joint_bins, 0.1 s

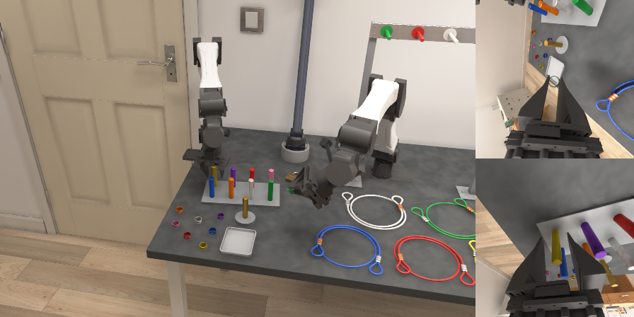R joints 17 -14 133 52 92 15, 243 -239 47, 16 1 -99, -4 100 0, 44. L joints 20 34 67 61 45 31, 426 20 156, -3 -74 -67, -6 67 -74, 19. Camera 1351 49 797, -84 -16 -52, -19 98 0

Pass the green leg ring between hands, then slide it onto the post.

128 128 129 126 128 128 150 128 128 128 128 128 128 51
